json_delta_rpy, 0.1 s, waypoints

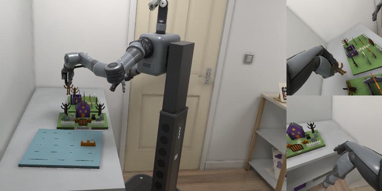R 431 -110 78, -10 52 -85, 99 2 -10, 96, tips 17 -13 122, 29 106 123, 6 107 125, -18 107 121. L 470 373 217, 7 -3 -100, -86 51 -7, 0, tips 17 -39 122, 24 -53 124, 6 -52 124, -14 -43 56. Base. Camera -811 1639 764, 47 -82 -32, -85 -52 9

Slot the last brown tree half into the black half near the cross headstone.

{"right": {"position": {"x": -0.1, "y": 0.9, "z": 0.1}, "rotation": {"roll": -0.4, "pitch": 0.0, "yaw": 0.1}, "thumb": {"thumb_x": 0.0, "thumb_y": 0.1, "thumb_z": 0.0}}, "left": {"position": {"x": -0.5, "y": -20.2, "z": -3.1}, "rotation": {"roll": -0.5, "pitch": 0.3, "yaw": -5.1}, "thumb": {"thumb_x": 4.0, "thumb_y": -25.4, "thumb_z": -12.0}, "index": {"index_x": -1.0, "index_y": 14.0, "index_z": -6.1}, "middle": {"middle_x": 0.0, "middle_y": 11.1, "middle_z": -5.7}, "ring": {"ring_x": 0.1, "ring_y": 0.0, "ring_z": -0.1}}, "base": {"forward": -0.2, "left": 0.0, "turn_left": 0.0}}
